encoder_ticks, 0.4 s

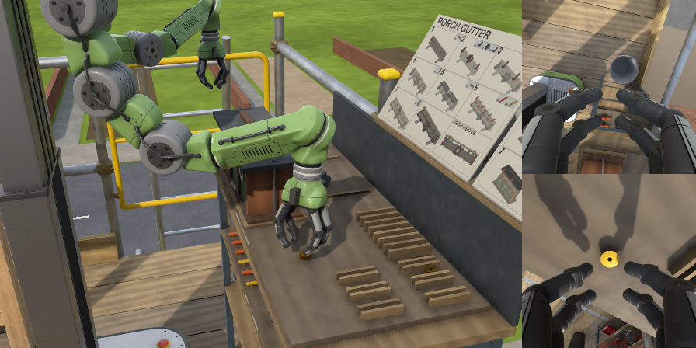R joints 21 9 22 75 117 142 151, 470 -383 65, -11 -9 -99, 65 -76 0, 35, tips 18 -25 147, 18 25 146, -18 25 147, -18 -24 147. L joints 40 -10 79 42 123 144 -87, 421 479 187, 0 0 -100, 99 17 0, 15, tips 18 15 146, 18 -15 146, -18 -16 146, -18 15 147. Torso joints 830. Base. Camera 177 -1300 685, 20 88 -43, 97 -23 -2
2291,2148,2298,2907,3379,3662,3761,35,18,-25,147,18,25,146,-18,25,147,-18,-24,147,2500,1939,2944,2523,3449,3685,1061,15,18,15,146,18,-15,146,-18,-16,146,-18,15,147,830,0,0,2048

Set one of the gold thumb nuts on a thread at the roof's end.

2296,2169,2232,2900,3457,3558,3838,24,18,-17,147,18,18,146,-18,17,147,-18,-16,147,2501,1939,2944,2523,3449,3685,1061,15,18,15,146,18,-16,147,-18,-16,147,-18,16,147,830,0,0,2048
